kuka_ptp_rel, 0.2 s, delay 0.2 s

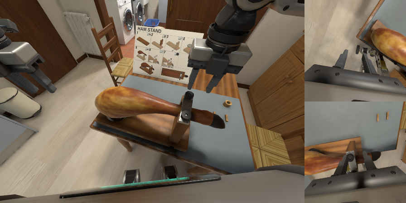R joints 111 52 -92 127 109 -94 96, 325 -168 1043, 0 0 -100, -34 -94 0, 44. L joints 94 71 -75 119 100 -106 -133, 359 302 1042, 0 1 -100, -4 -100 -1, 44. Torso joints 401. Base. Head -5 53. Camera 114 -6 1266, 60 -5 -80, -9 -100 0

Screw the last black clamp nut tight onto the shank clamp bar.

R: PTP_REL {A1 -1.03, A2 6.76, A3 0.27, A4 -3.45, A5 -2.42, A6 -2.62, A7 -9.96}
